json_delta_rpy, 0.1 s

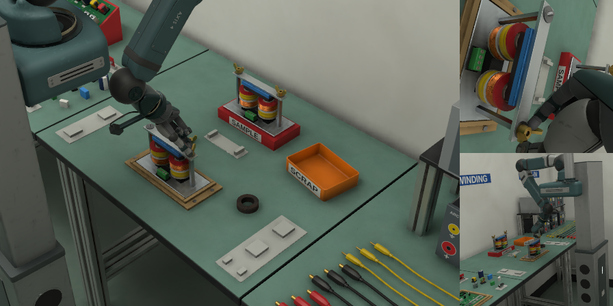R 328 -55 131, 25 -59 -77, 68 67 -30, 8, tips 14 29 124, 16 62 124, 7 43 70. Base. Camera -419 -1096 1136, 50 60 -62, 76 -65 -1

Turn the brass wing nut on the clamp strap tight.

{"arm": {"position": {"x": -0.3, "y": 0.6, "z": 0.0}, "rotation": {"roll": 3.3, "pitch": 0.9, "yaw": -4.7}, "grip": 0.00, "middle": {"middle_x": 0.0, "middle_y": 0.0, "middle_z": -1.5}}}
